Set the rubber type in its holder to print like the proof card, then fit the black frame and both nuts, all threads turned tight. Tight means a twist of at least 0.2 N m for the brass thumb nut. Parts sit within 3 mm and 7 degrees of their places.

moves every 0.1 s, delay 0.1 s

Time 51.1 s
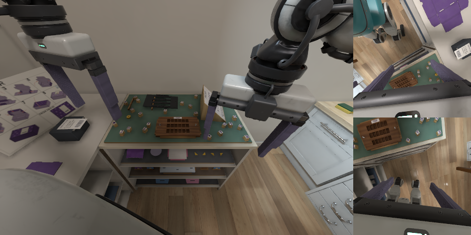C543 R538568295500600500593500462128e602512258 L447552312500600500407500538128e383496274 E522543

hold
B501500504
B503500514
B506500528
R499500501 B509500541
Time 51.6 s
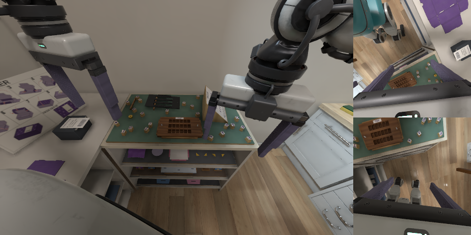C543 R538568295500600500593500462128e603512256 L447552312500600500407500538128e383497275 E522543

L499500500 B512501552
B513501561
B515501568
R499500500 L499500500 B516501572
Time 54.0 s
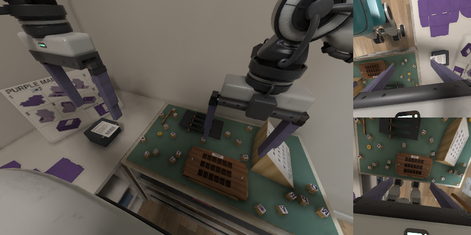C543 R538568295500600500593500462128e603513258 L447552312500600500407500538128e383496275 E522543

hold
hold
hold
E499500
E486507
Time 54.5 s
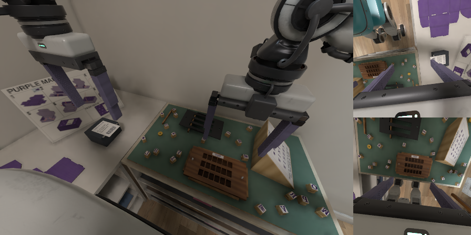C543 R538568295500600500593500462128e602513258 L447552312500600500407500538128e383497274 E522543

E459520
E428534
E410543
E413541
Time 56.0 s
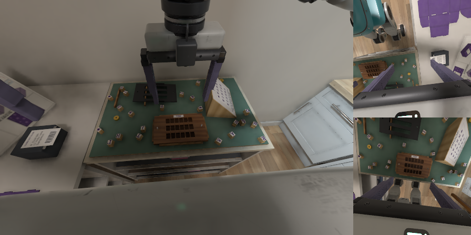C555 R504563308500600500600500508128e578508303 L415548282500600500400500492128e375492219 E495556

L494502502501493496500
L492503502501491494500e494512493
L492503503501489493500
L492505504501487492500
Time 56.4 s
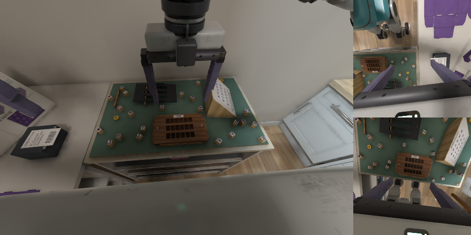C555 R504563308500600500600500508128e578508303 L412549282508600502402508480128e373496217 E495556

L491507505500485491500e490523494
L491510506500484490500e491525494
L493512507499483488500e491528496
L496514508498483487500e490534499
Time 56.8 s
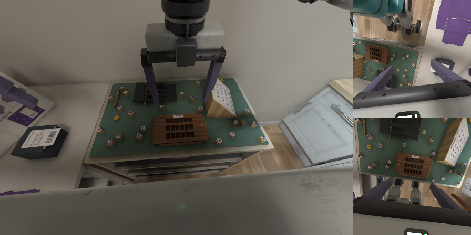C555 R504563308500600500600500508128e578508303 L409553285522597506412522458128e369507214 E495556

L498516511496484487500e491534505
L503519513495485486500e493535511
L508520515493486486500e493538513
L513521517492488487500e496537521
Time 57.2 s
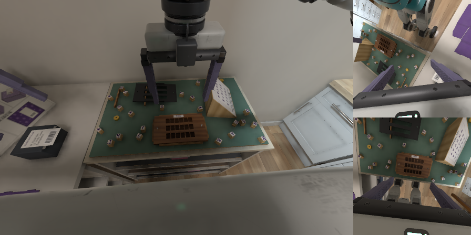C555 R504563308500600500600500508128e578508303 L409560290541591507431536437128e365522216 E495556

Re500500500 L519522519490489488500e499535527
L525521520489491490500e501532531
L530519522489494492500e505527538
L533518522489496495500e507519539
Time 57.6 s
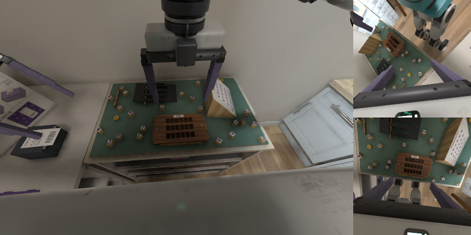C555 R504563308500600500600500508128e578508303 L418569299556583500448535422128e364538228 E495556

L533515524491497498500e510512542
L531511525494499501500e512506542
L529509525495500504500e513498540
L527508525497500507500e515490540
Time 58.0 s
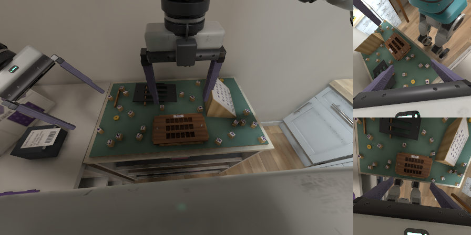C555 R504563308500600500600500508128e578508303 L433575309557582491451525416128e369544246 E495556

L525507524498500509500e516486537
L522505522499499511500e517482534
L518503521500499513500e517479530
L514502520501499513500e518476528
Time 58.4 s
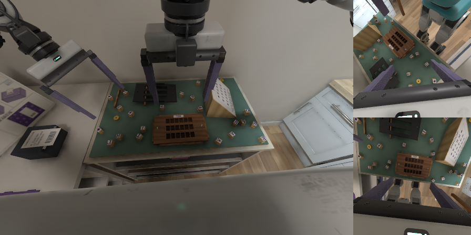C555 R504563308500600500600500508128e578508303 L443578320544589488448514416128e376539263 E495556

Re500500500 L509501519501498514500e519474524
L505499518503498514500e519473521
L502497517504497514500e518475517
L499496517504497513500e516474512
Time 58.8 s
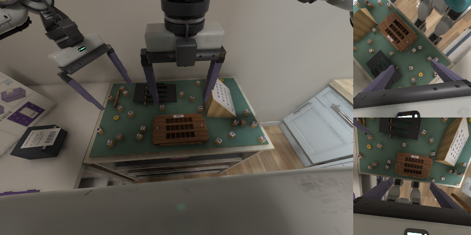C555 R504563308500600500600500508128e578508303 L447578328524597491449504414128e384527275 E495556

L497495515504497511500e515477510
L495494513504497510500e513480507
L495494511504497509500e511483505
L496495509503498507500e509486504
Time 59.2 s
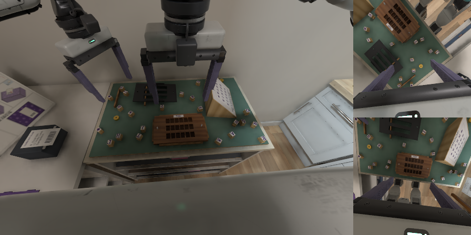C555 R504563308500600500600500508128e578508303 L445576334507600497452501412128e391517279 E495556

L496496507502499505500e507490503
L497497505502499503500e504493501
L499499502501499502500
L500500500
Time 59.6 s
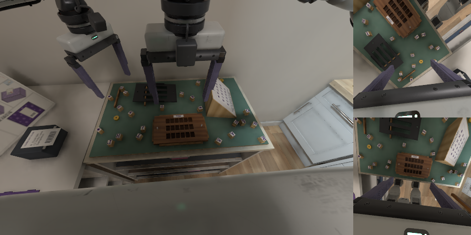C555 R504563308500600500600500508128e578508303 L444574337500600500454500411128e394512280 E495556

hold
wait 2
R499500500 L498500499 B499500498
R498500500500499500500 L497500498 B499500495
R497500500 L497500498500499500500 B500500492
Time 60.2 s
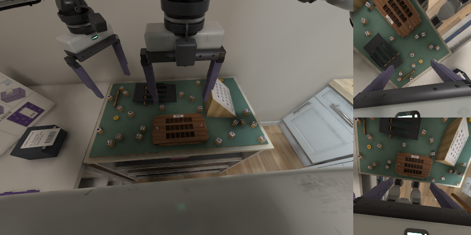C555 R504563308500600500600500508128e578508304 L443574337500600500454500411128e394512280 E495556

R496500500500499500500 L496500498 B501500489
R495500500500498500500 L493500497500498500500 B500500486
R494500500500498500500 L491500496500498500500 B500500483
R492500499500498500500 L489499494500498500500 B500500481
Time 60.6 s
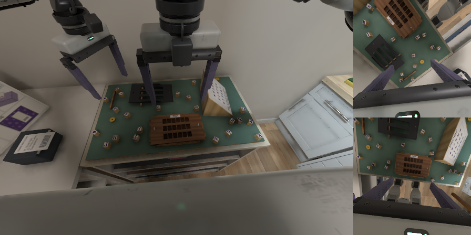C555 R502563308500600500599500511128e576508304 L441574335500600500457500410128e392512278 E495556

R490500500500497500500 L487500493500497500500 B500500480
R488500500500496500500 L486500492500496500500 B500500479
R488500499500496500500 L485500491500496500500 B500500479
R487500499500496500500 L484500491500496500500 B500500478
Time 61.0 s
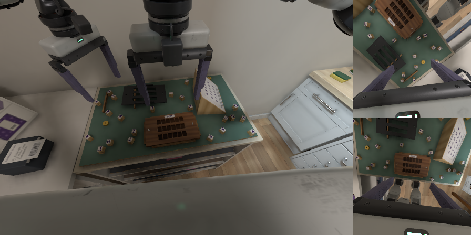C555 R498563307500600500599500515128e571508305 L435574332500600500461500408128e388513274 E495556

R487500499500496500500 L483501490500496500500 B500500478
R487500499500496500500 L483500490499496500500 B500500479
R487500498500496500500 L484500489499496500500 B500500481
R487500499500496501500 L485500489500496500500 B500500483
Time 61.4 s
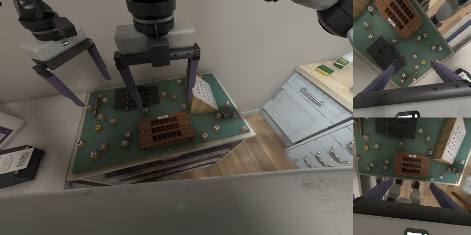C555 R492563307501600500598500521128e566508306 L428574328500600500467500406128e382514268 E495556

R488500498500496501500 L485500490500496500500 B500500485
R489500498500497500500 L487500491500497500500 B500500487
R490500499500497500500 L489500492500497500500 B500500490
R492500499 L491500493 B500500493
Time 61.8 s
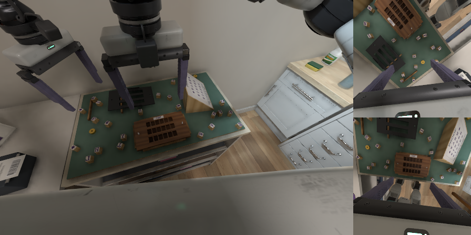C555 R487563306500600499596500527128e561508306 L422575324500600500472500404128e378515263 E495556

R494500499500498500500 L493500494500498500500
R495500499 L494500496
R496500499501499500500 L495500497500499500500
L497500498
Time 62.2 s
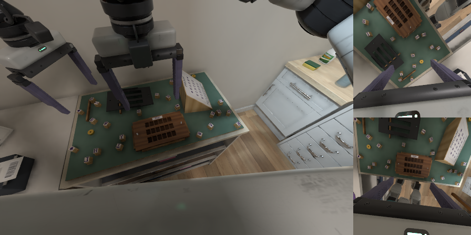C555 R484563306500600500596500529128e558508305 L418574321500600500475500403128e376516260 E495556

hold
R500500500
hold
hold
R505506500500502500460 L499500501500496500460
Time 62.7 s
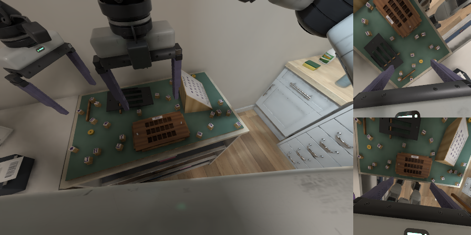C555 R484563306500600500596500530128e558508305 L418574321500600500475500403128e375517259 E495556

R512514500500506500460 L497500504500490501460
R528526501500513500460 L493500509500478502460
R545536503500521500500 L489500514500466503460
R557541503499528500460 L487500518501457504460
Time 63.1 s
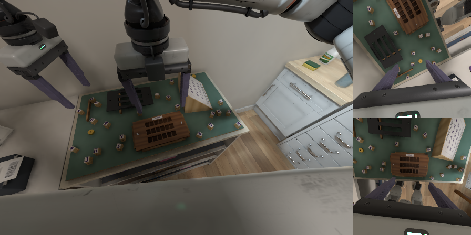C555 R493572306500600501599500515105e565511306 L416574324498600500499500400088e376516261 E495556

R563541503499531500460 L485500519502452504460
R561541502500529500460 L484500519503450504460e508493509
R554541501500525500460 L484500520504450505464e510492511
R537541501499518499464 L484499520505450505500e510494511
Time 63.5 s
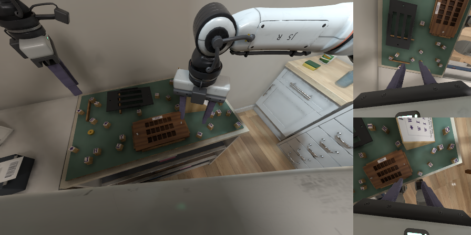C555 R519590307499600501596501471054e591520302 L409574332492600499566505425037e379514265 E495556

R520541501499510499500 L484500520506450505500
R508541500500504499500e504517499 L484501521507450505500
R503539500 L485504520507450505500
R500529500 L485514520508450504500
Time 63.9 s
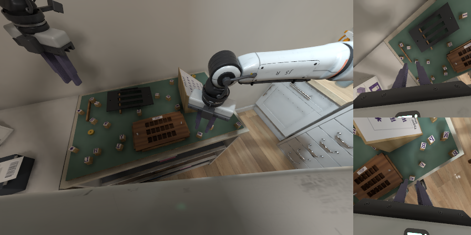C555 R527608307500600500591500458029e601529299 L402575341485599499599515493029e384513271 E495556

R499517501 L484527520509451505500
R500508501 L483537520510451505500
L485542520511451505500
L485543520512451505500
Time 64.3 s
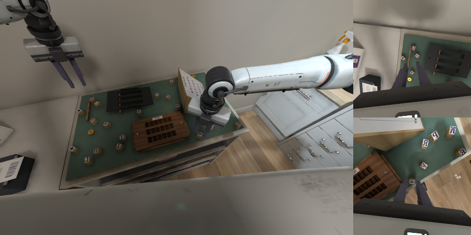C555 R527616307500600500591500459029e600534299 L395588350479598498575517564029e389517277 E495556

L484544520513452505500
L486544518512455505500
L488541516511461504500
L492531511508474503500
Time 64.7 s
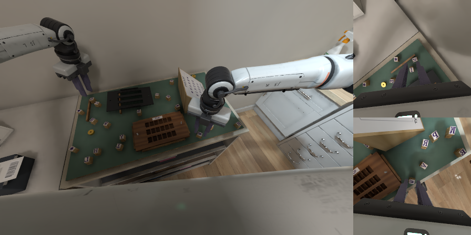C555 R527615307500600500591500459029e600534299 L389607358473596498514506599029e396527285 E495556

L496520506505487502500
L499509503502495501500
hold
L500500500
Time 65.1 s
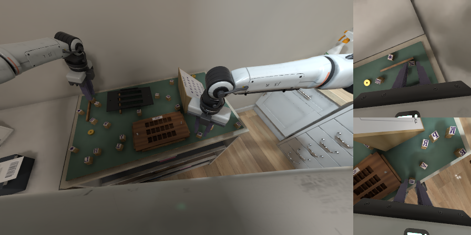C555 R527615307500600500591500459029e600534299 L387614360471596498495500600029e401533288 E495556

hold
hold
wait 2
L499503499
L497507499
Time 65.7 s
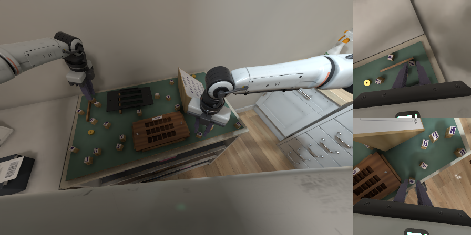C555 R527615307500600500591500459029e600534299 L387614360471596498495500600029e401533288 E495556

L495512499
L496514499
L497510499
L498505500501500500484
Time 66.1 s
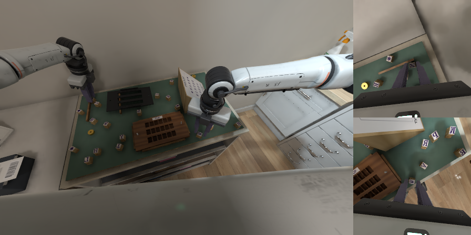C555 R527615307500600500591500459029e600534299 L385619360471596498495500600029e401536288 E495556

hold
L500501500
hold
L500499500
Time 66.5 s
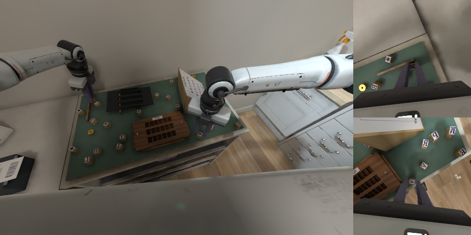C555 R527615307500600500591500459029e600534299 L385620360471596499495500600020e400536288 E495556

L502493500499501500500
L505485502499504499500
Re501500500 L519476507497513497500e505485503
L534471511494524495500
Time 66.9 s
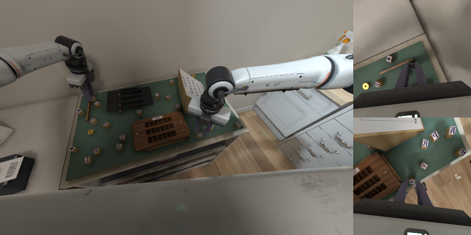C555 R527615307500600500591500459029e600534299 L387616360472596499500501600020e400535288 E495556

R500500500 L551480512492536493500
L563493509492544491500
L567499499493548491500
L567500489495550491500
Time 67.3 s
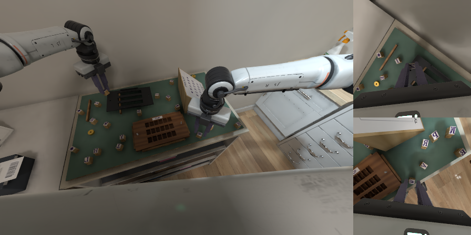C555 R527616307500600500591500459029e600534299 L410609364483599501555509583020e406530291 E495556

L564499478497550490500
L561500468498549491500
L557500461500549491500
L554500456501550491500e482497488
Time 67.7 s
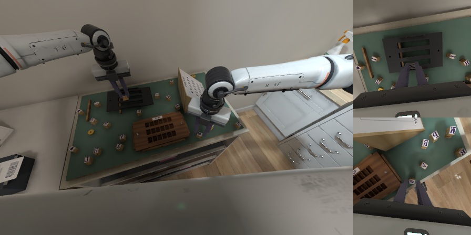C555 R527615307500600500591500459029e600534299 L438609354498600505598501521020e401529289 E495556

L552500453503550492500
L551500452505549493500
L551501453507549493500
L552501455508548493500
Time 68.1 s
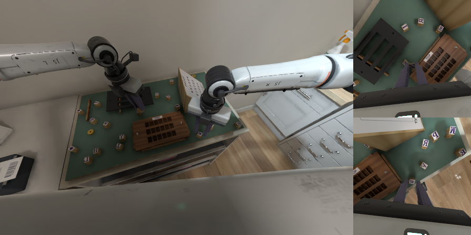C555 R527615307500600500591500459029e600534299 L461608333513599507585493447020e395528284 E495556

L551501461510545494500
L546503468510539495500
L532506479507526496500
L518508490503514497500
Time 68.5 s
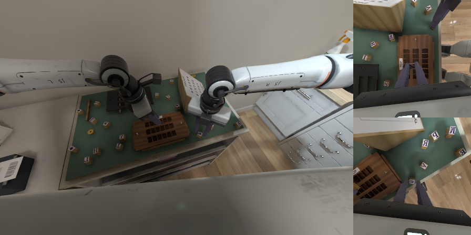C555 R527615307500600500591500459029e600534299 L482609318526596509536499407020e395531285 E495556

L507506497
L501502500500501500500
hold
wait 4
R500504500 L500505500e501499501
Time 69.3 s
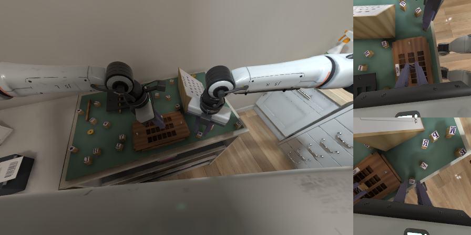C555 R527615307500600500591500459029e600534299 L485611316528596508529500404020e397533286 E495556

R499508500 L500510500
R499511500 L500515500
R500512500 L499517500
R500510500 L500513500
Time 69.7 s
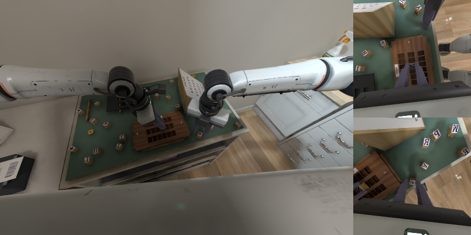C555 R527618307500600500591500459029e600535299 L485616316528596508529500404020e397534286 E495556

R500506500500500500484 L500507500501500500510
L500503500500500500509
hold
R500500500
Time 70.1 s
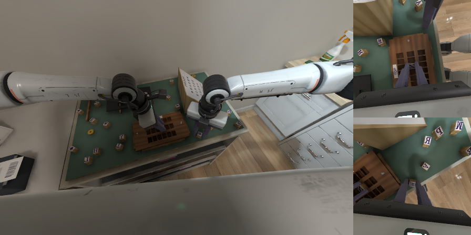C555 R527621307500600500591500459020e599537299 L485619316528596509529500404020e398536286 E495556

hold
hold
R500499500500500501504 L500499500
R499494500500501500500 L499494500
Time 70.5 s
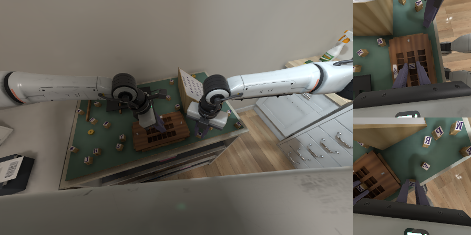C555 R527621307500600500591500459020e600537299 L485619316528596508529500404029e398536286 E495556

R496488501500503500500 L496487501500499500500
R486479505500511500500 L484476503499496501500
R474474511500520500500 L470470506497493501500
R458481516500531500500e460491518 L454477510496489502500
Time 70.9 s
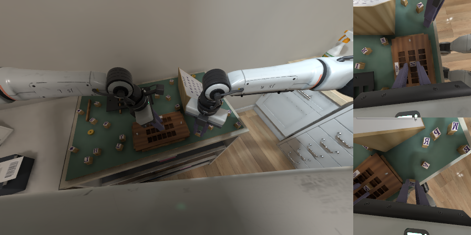C555 R524616308500600500587500451020e598535300 L482613317527596509532500405029e395533284 E495556

R447492520500540500500e447496520 L441489513495486503500
R447499519500540500500 L436497514495485504500
R455502516501534501500 L435500514495484505500e479496476
R471504511501523501500 L435500514495484505500e483495479
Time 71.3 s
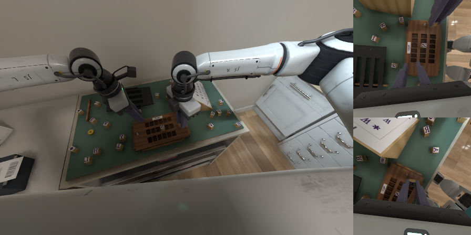C555 R504611316501600499550499413020e577533308 L458607322522597507550495413029e384530273 E495556

R485505506501512501500 L435500515495484504500
R495504503 L435501514496484505500
R499502501500501500500 L434501514496484505500
L434499515497484505500
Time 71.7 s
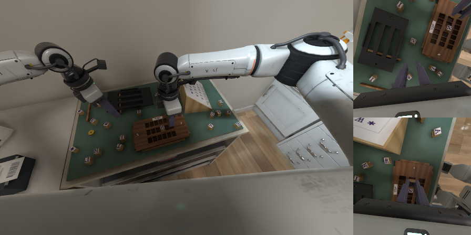C555 R495613319500600500529500404020e569535309 L429608328514599504570493429029e377530265 E495556

L435500515497484505500
L435500515498484506500
L436502514498484506500e502498503
L441510513498486505500
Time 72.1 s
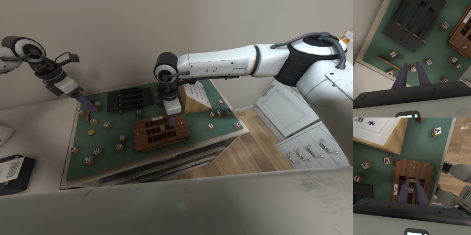C555 R495613319500600500529500404020e569535309 L400608335507600502585495448029e375530262 E495556

L450518512499488504500
L467520508500492504500
L484516505500496503500
L495509503
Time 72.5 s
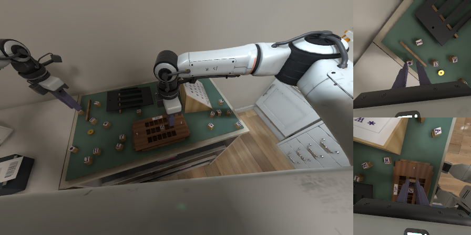C555 R495612319500600500529500404020e569534309 L379613339501600500594499465029e377531265 E495556

L499503501
hold
hold
hold
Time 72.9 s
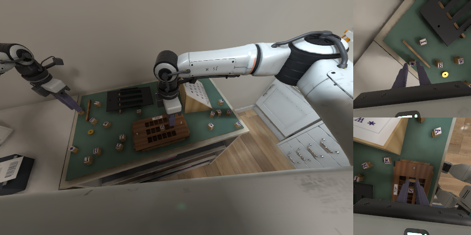C555 R495612319500600500529500404020e569534309 L377615340500600500594500466029e377532266 E495556

hold
hold
R500505500 L501503500500499500500
R500510500 L501507501
R500515500 L501511501
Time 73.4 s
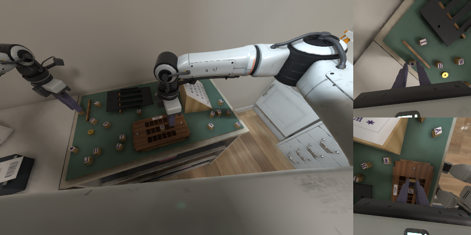C555 R495614319500600500529500404020e569535309 L377616340500600500594500467029e377532266 E495556

R500517499 L501513500
R500513499 L501510500
R500507500501500500510 L500505500500500500484
R500503500501500500509 L500502501
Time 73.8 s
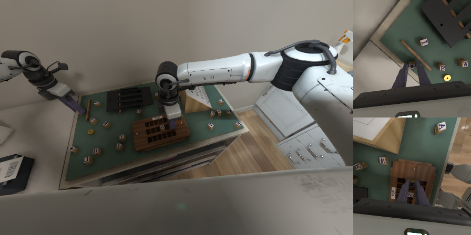C555 R495620319500600500529500404020e568538309 L378621340500600500594500467029e378534267 E495556

R500501500500500500500
L500500500
R500499500 L500499500
R501493500 L501492500
